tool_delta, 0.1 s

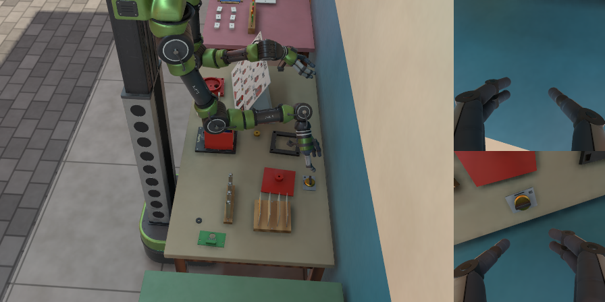R 366 1390 1216, 42 91 -4, 29 -9 95, 62, tips 0 -40 145, 12 39 146, -12 39 147. L 372 1196 1584, 86 46 -22, 19 13 97, 61, tips 0 40 146, 12 -38 147, -12 -38 147. Base. Camera 1538, 0 74 68, 100 0 0

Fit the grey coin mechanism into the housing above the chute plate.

R519497541500500499501t500500500i500500500m500500500 L500500500500500500499t500500500i500500500m500500500 B500500500
